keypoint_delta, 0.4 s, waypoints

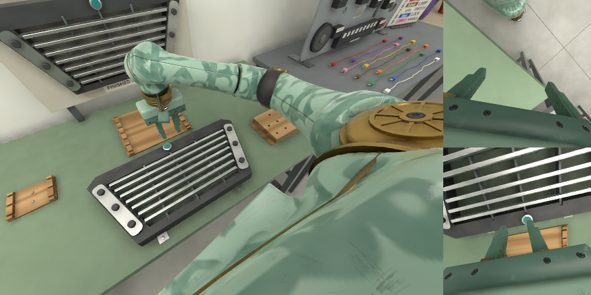R -155 409 374, 0 100 1, -83 1 -55, 36. L -414 413 -115, 0 100 0, -46 0 -89, 110. Base. Head -44 53. Camera 544, 0 80 61, 100 0 0

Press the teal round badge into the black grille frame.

R592462471545497527464501473 L501500500497499496501499504 B500500500 E500500
